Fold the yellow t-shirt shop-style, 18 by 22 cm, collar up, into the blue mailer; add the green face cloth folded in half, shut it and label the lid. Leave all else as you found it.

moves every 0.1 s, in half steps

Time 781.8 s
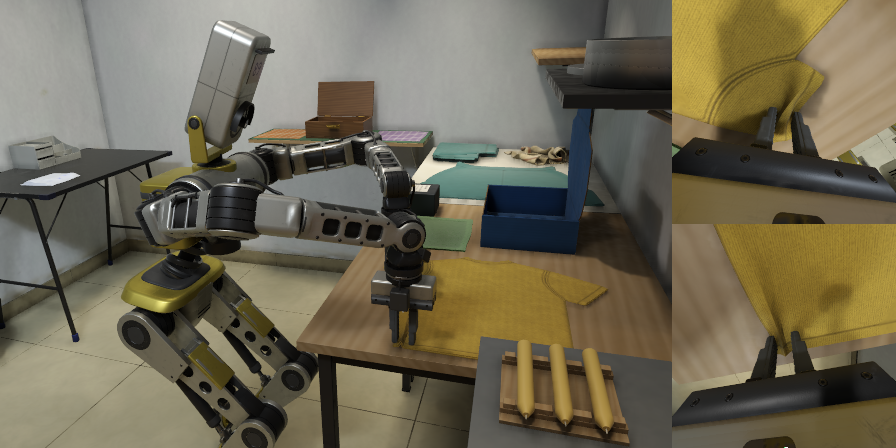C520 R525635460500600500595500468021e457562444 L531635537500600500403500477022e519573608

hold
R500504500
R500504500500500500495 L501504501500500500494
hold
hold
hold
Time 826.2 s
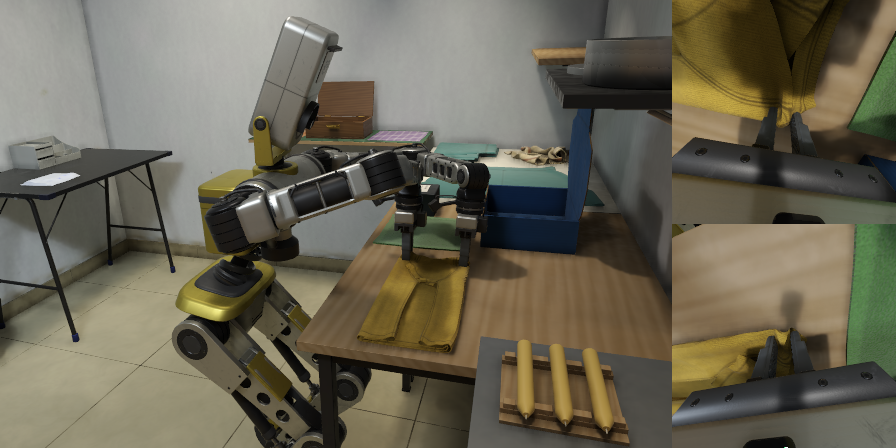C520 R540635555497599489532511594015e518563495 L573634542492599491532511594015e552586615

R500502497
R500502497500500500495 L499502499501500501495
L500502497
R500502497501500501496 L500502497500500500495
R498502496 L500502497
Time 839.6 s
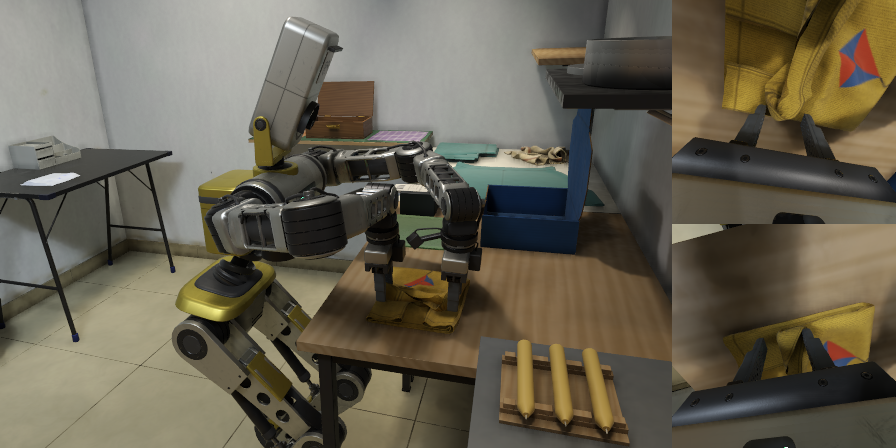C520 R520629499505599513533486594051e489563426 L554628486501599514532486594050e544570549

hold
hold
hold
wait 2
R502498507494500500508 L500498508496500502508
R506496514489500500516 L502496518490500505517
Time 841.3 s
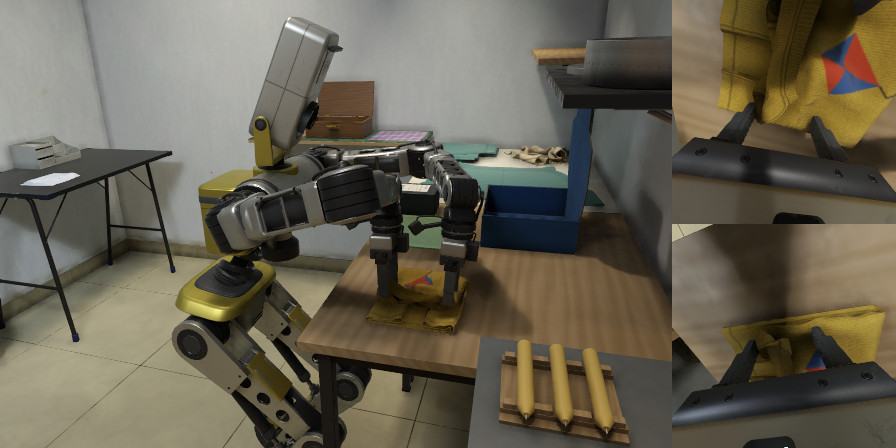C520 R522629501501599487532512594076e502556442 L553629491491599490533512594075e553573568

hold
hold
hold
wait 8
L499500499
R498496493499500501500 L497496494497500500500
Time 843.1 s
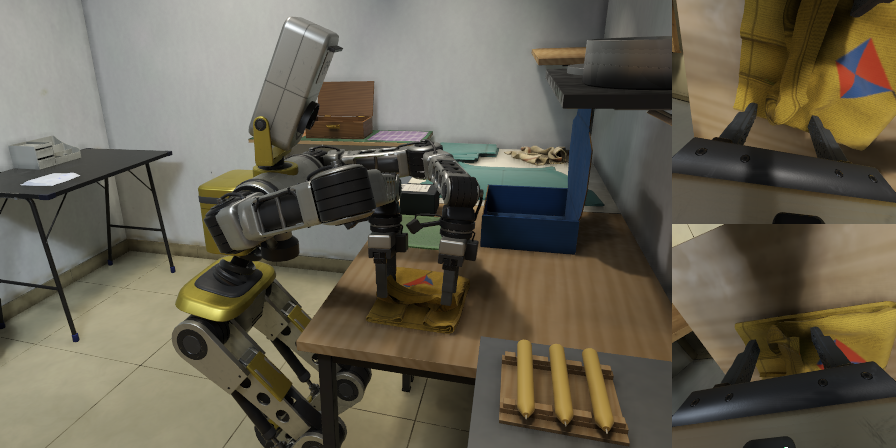C520 R521627497500599483532516593073e499555439 L551627486490599486532516593072e552573566

R490500469493500502500 L491500472494500503500
R489500468494500503500 L490500469494500503500
R489500468494500503500 L489500468493500502500
R490500469493500502495e484494485 L489500468494500500496
R491502472e483492486 L490502469496500502500
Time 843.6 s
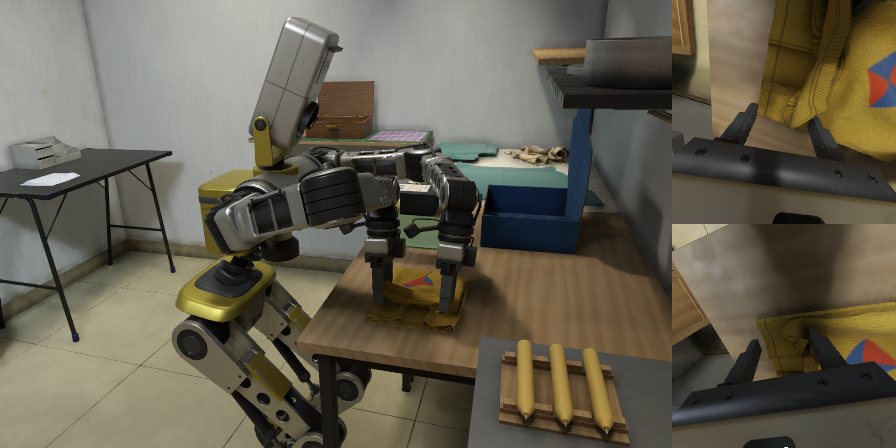C520 R518627488498597477532522592068e495555435 L549627478488597481532522592068e550574560

R489502473496500502500 L490502469496500502497
R491504475 L489504471496500502500
R492504473497500500495 L489504471
R492504473496500502500 L491504472497500500500
R492504476496500502500 L491504475496500502495
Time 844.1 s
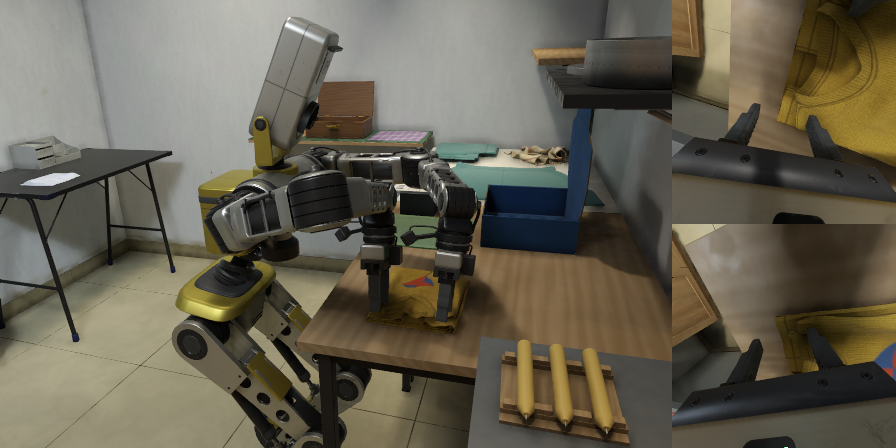C520 R516628481497597474531525592063e491555431 L546628470487597478532525592065e547576554

R492504479496500502500 L494504480496500502500
R494502480 L497502486497500500504
R494494483501500499500 L500494494
R494488486506500497497 L500486500503500500504
R494476486508500497500 L503476503504500498500
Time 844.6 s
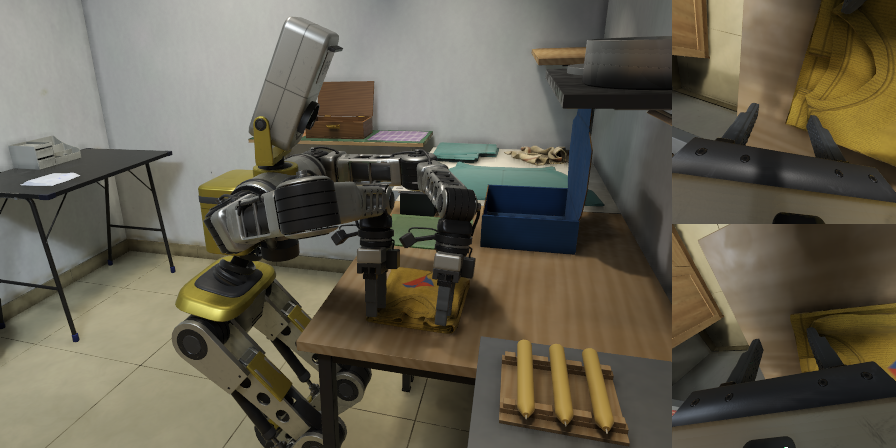C520 R514627476497597475531525592063e485556427 L545627467486596477531526591068e546576551

R493466488510500498500 L504468504504500498503
R493458490510500498500 L507456507504500498500
R494450492508500497500 L509450508504500498504e493466496
R494444492508500497500 L510444512504500498500
R493444493507500498500 L510444515504500498500
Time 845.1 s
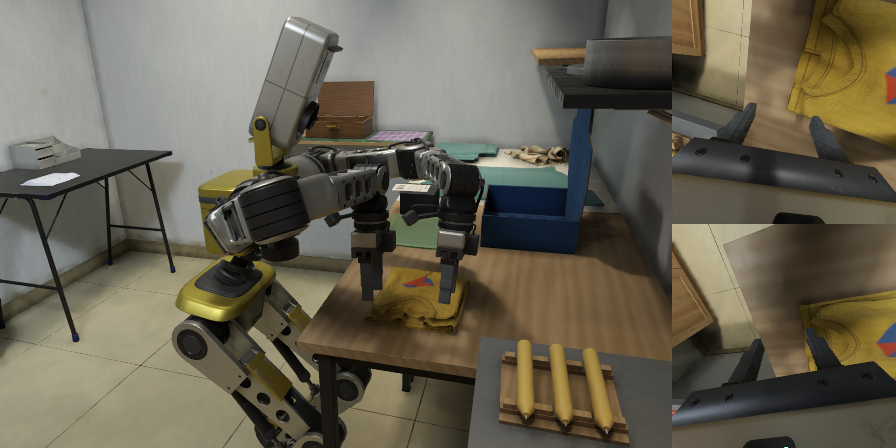C520 R512615473500599483532516593060e474554421 L547615469488597481532522592075e544569551

R496466496504500498500e479488496 L509464511
R499488499 L504488504
R500500500
hold
hold
hold
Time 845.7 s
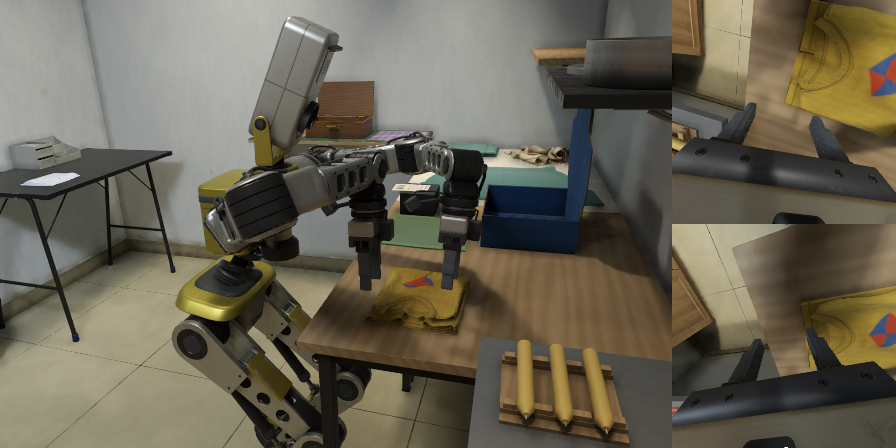C520 R511610473501599485532514594060e471553420 L548610470488598482532521592075e544566551

R498500493501500501500 L497504509503486500503
R497498486501498501500 L495506517506470500506
R497498480503496500500 L495504523504466501500
R497498480503496500500 L495504523504466501503
R497498483504496501500 L494506521506466503500e506488520
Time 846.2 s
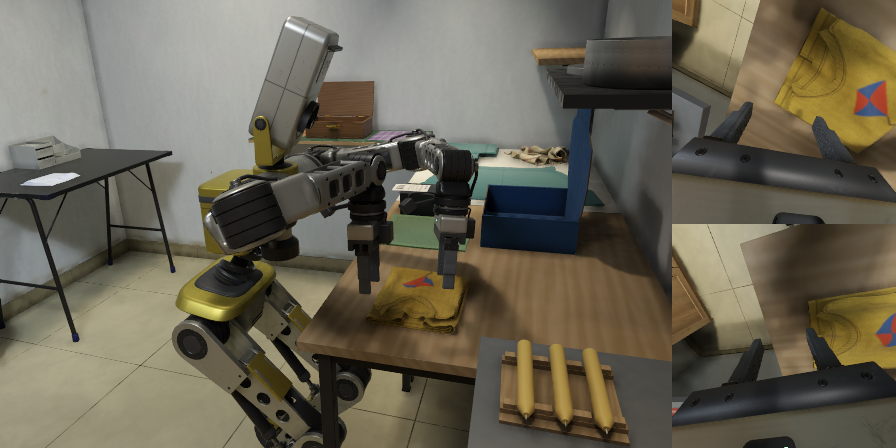C520 R510610469501599488530512595060e467555418 L547611475492598483506517598084e546565556

R497498483503496500500 L494506521506466503503
R498498482503496500500 L494504521506466500500
R498498482503496500500 L494504521506466500503
R497500480503496500500 L494504521506466503500
R495498482503496500500 L496504521506464503500
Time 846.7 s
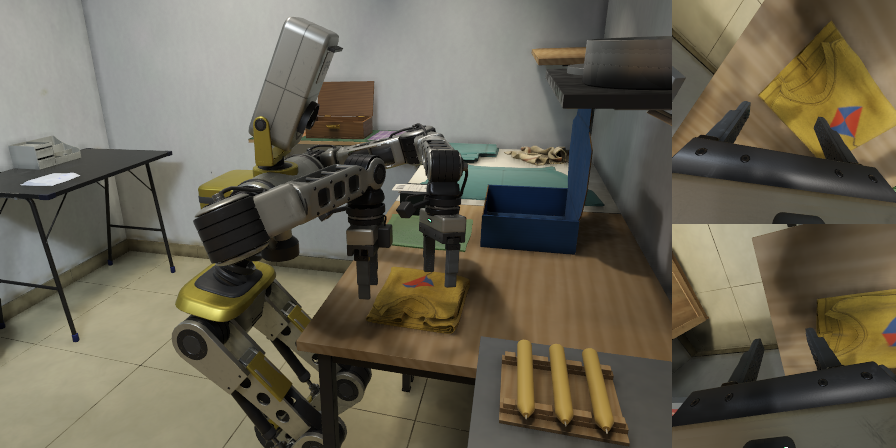C520 R509610464501600491526509596060e461559415 L545613481496599486473512596090e548563560

R497498483504496501500 L495506523504466501500
R498498482 L494506521506466500505e500484514
R498498482503498500500 L494504521507466501500
R495498482503496500500 L494504521506466503503
R495498482503496500500 L495506523504466501500
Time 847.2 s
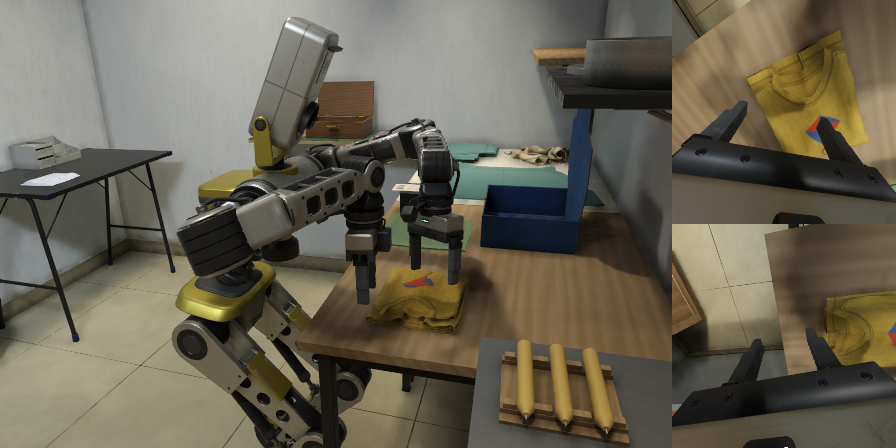C520 R508609459501600494522505597060e456562413 L544614487499600490444507582098e548560564

R497498483501496501500 L494504521504466501503
R498498482501496501500 L492504520506466503500
R498498482503496500500 L492506523506466503503
R495498482504496501500 L494506524506466500500e499486510
R495498482504496501500 L495504523506466500503e497484509
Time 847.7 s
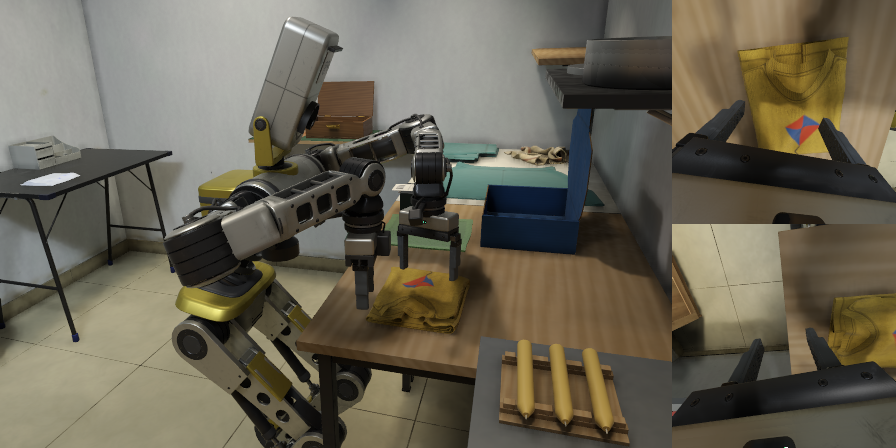C520 R507608454500600497519503598060e451565412 L542616493501600495420504560107e549557567

R497498483 L494504521506466503500e497486509
R498498482503496500500 L492506523506466503503e499490510
R498498482503496500500 L494504521504466501500
R497498483503496500500 L494504519504468501500
R498500490 L496502513504480501500
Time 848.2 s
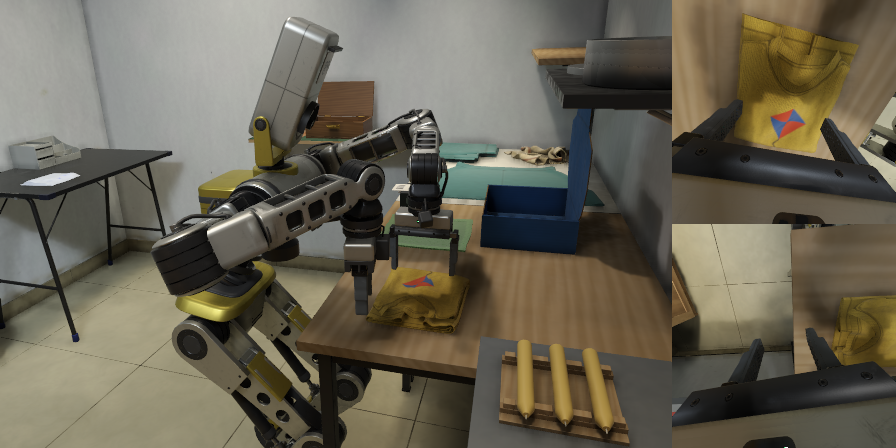C520 R507608449500600500515500599060e447568411 L540617499500600500406500533110e549555570

hold
hold
hold
L500518500
L499536501
R500500500 L499540501
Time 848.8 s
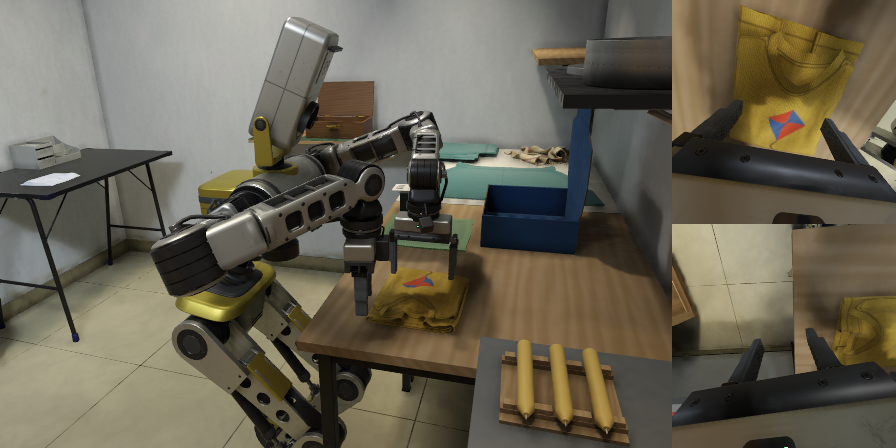C520 R507608449500600500515500599060e447568411 L540621499500600500405500532110e549556570

L500534503
L499530501
L500524500
L500518500
L500516500
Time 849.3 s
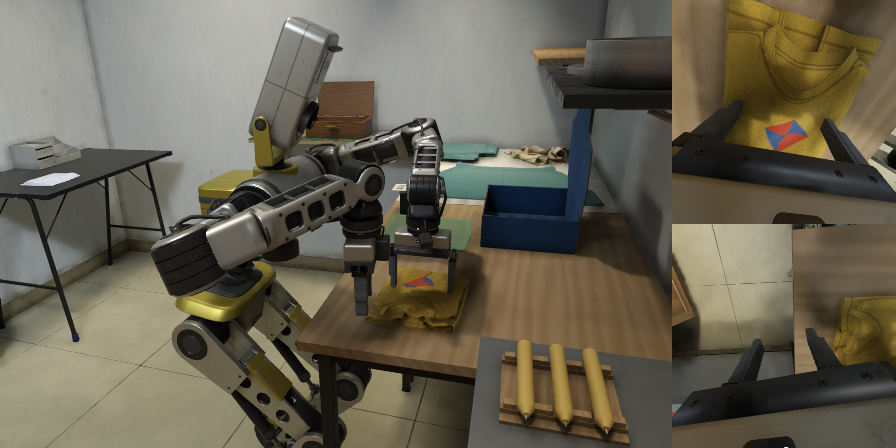C520 R507608449500600500515500599060e447568411 L540628499500600500405500532110e551560569

L500514500
L500510500
L500508500e499496499
L500508500
L500506500
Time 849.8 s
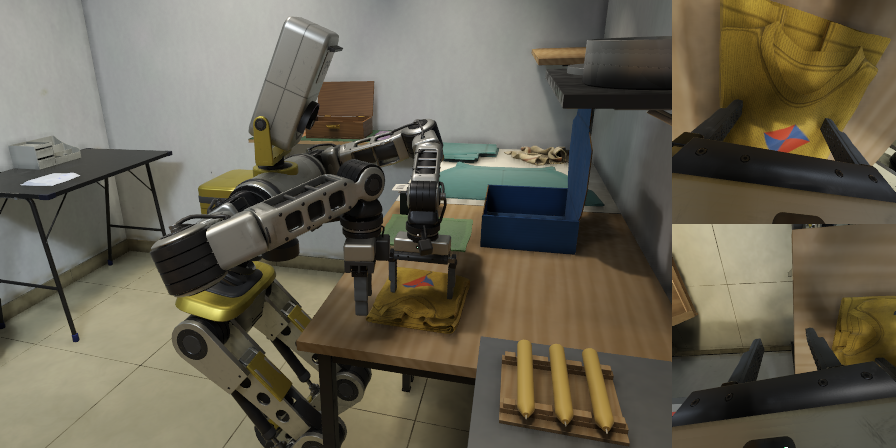C520 R507608449500600500515500599060e447568411 L540631499500600500405500532110e551561569

hold
hold
hold
L500502500
L500504500
L500506500
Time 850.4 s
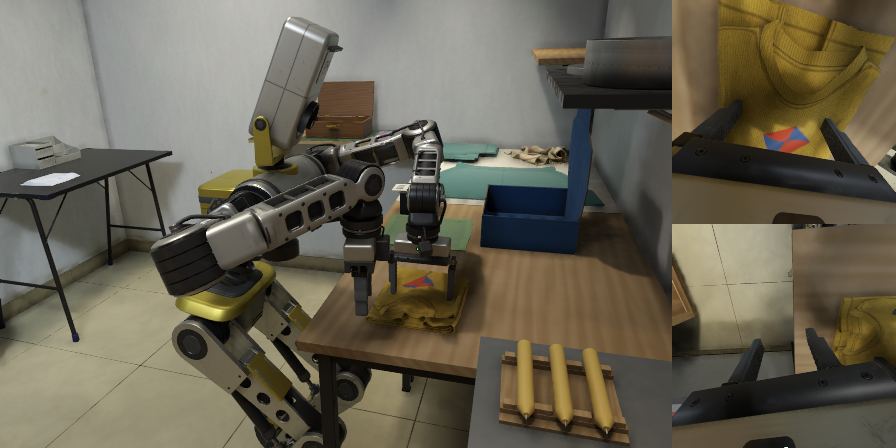C520 R507608449500600500515500599060e447568411 L540632499500600500405500532110e551561569

L500506500
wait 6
L499502501
hold
hold
hold
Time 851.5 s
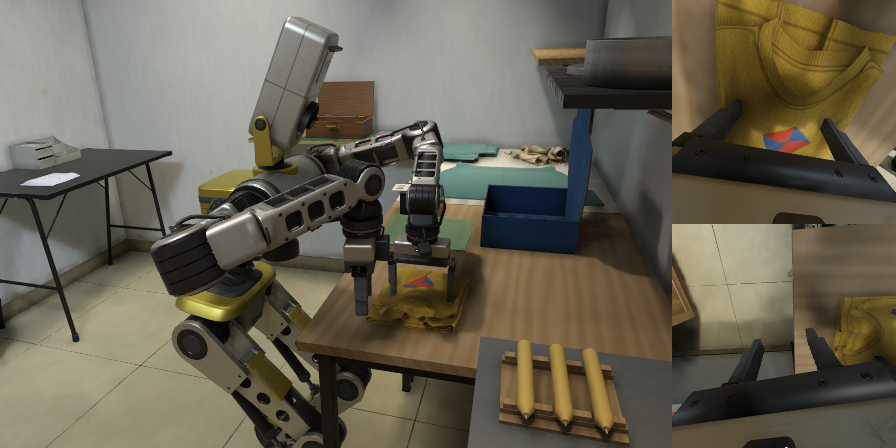C520 R507608449500600500515500599060e447568411 L540633500500600500405500533110e551562569

L500502500
L500504500
L500506500
L500506500
hold
L500504500500500500500
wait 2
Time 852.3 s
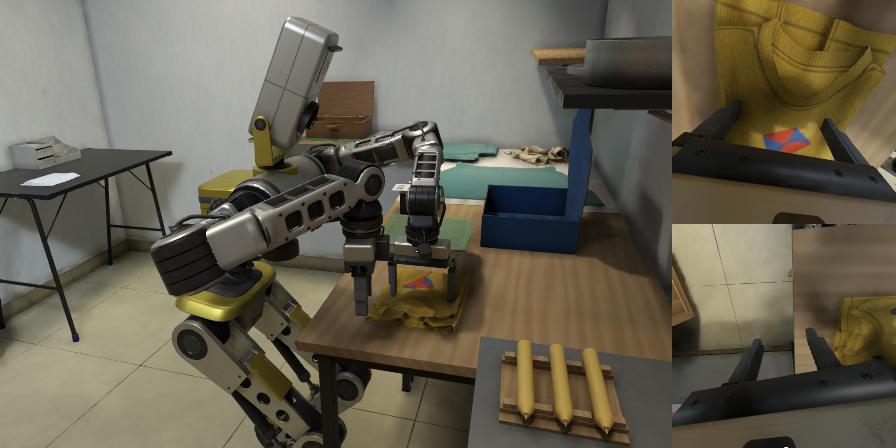C520 R507608449500600500515500599060e447568411 L540633499500600500405500533110e551562569

L500504500500500500492
hold
hold
hold
L499504501500500500492
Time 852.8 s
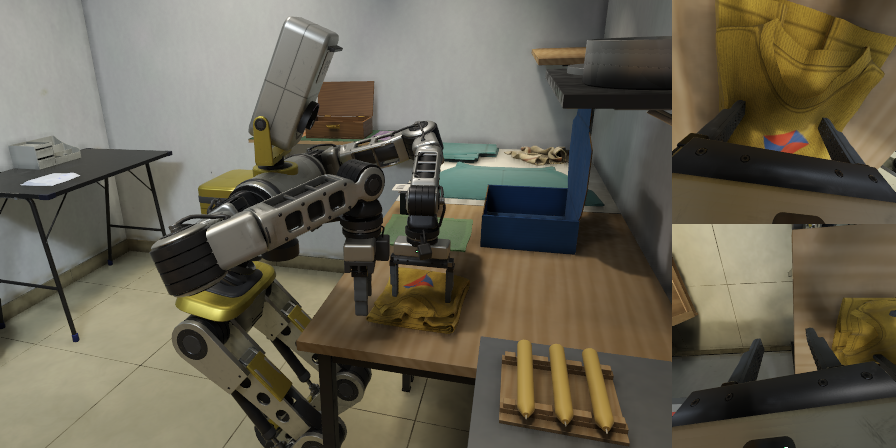C520 R507608449500600500515500599060e447568411 L540633499500600500405500533095e551562569

hold
hold
hold
L500504500501500501493
hold
hold
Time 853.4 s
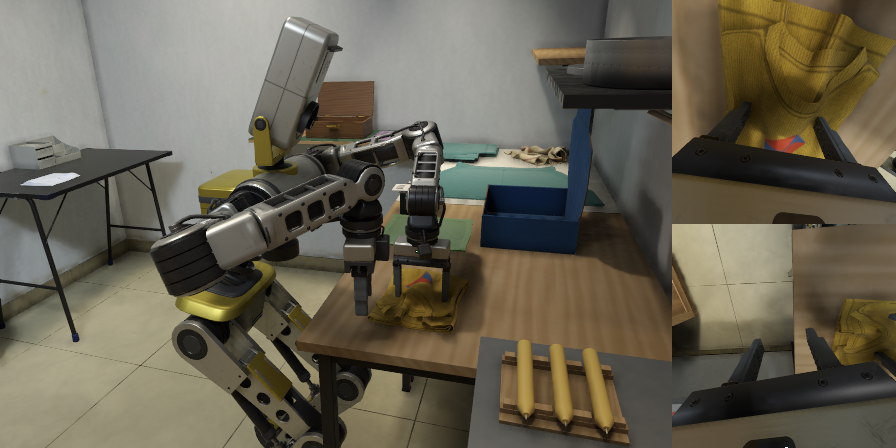C520 R507608449500600500515500599060e447568411 L540633500500600500405500532088e551562569

hold
L500504500500500500492
hold
hold
hold
L500504500499500501493
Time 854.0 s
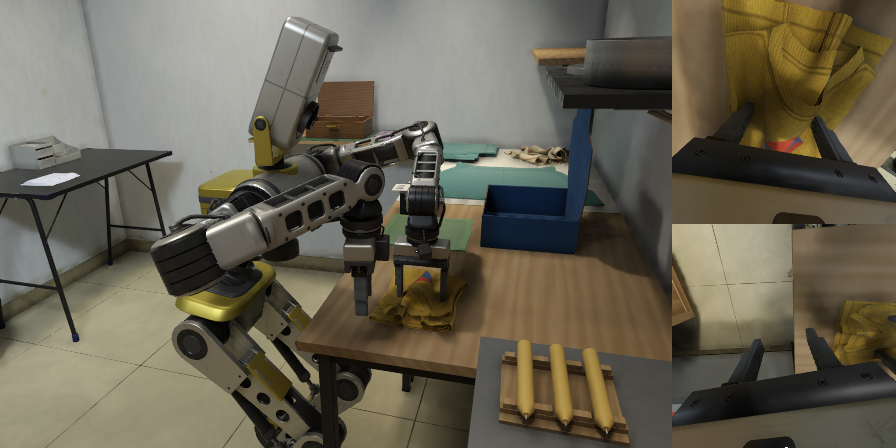C520 R507608449500600500515500599060e447568411 L540633499500600500405500532074e551562569

hold
hold
L499504501
L499504501500500500492
hold
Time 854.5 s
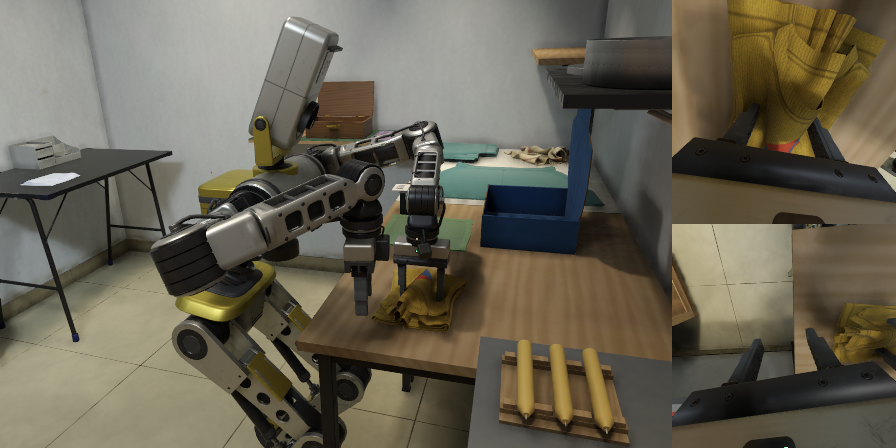C520 R507608449500600500515500599060e447568411 L540633500500600500405500532067e551562569

hold
hold
L500504500501500501493
hold
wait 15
L500504500500500500490
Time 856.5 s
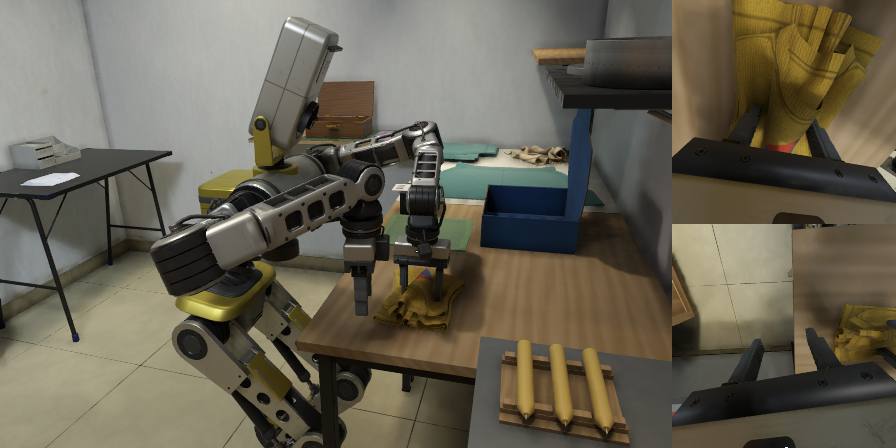C520 R507608449500600500515500599060e447568411 L540633500500600500405500532060e551562569

L500504500500500500490
hold
hold
L500504500500500500493
hold
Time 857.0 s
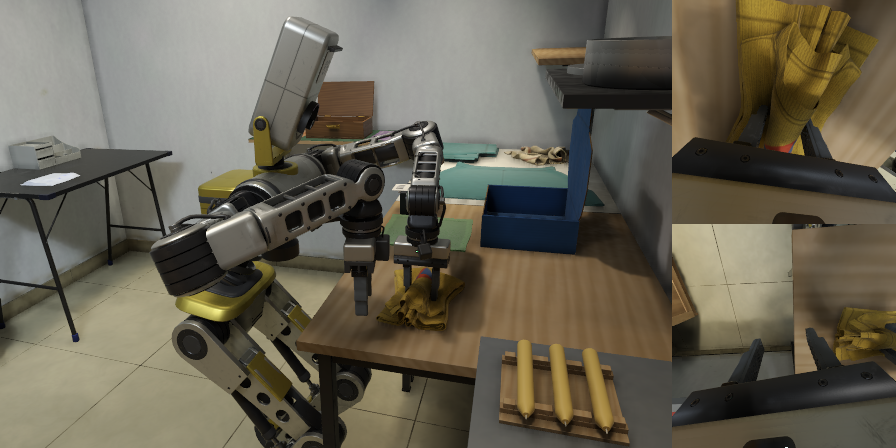C520 R507608449500600500515500599060e447568411 L540633500500600500405500532045e551562569

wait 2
L499504501500500500490
L499504501500500500490
L500504500
hold
L500504500501500501492
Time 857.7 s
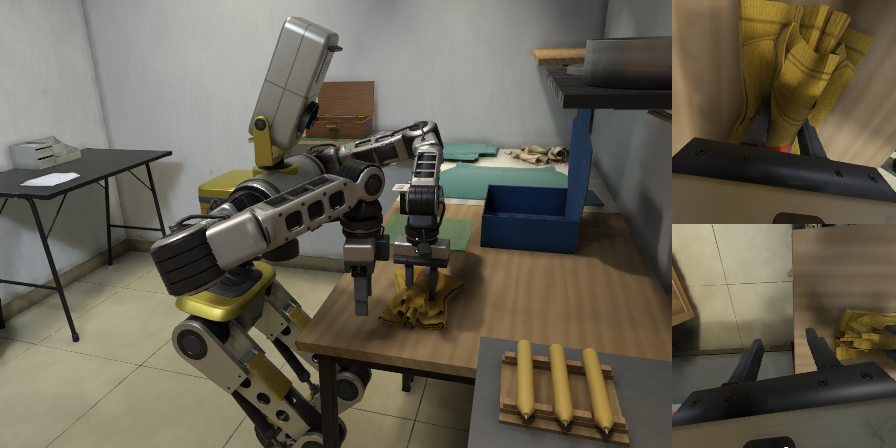C520 R507608449500600500515500599060e447568411 L540633500501600500405501532036e551562569

hold
hold
hold
L500504500500500500490
L500504500500500500490
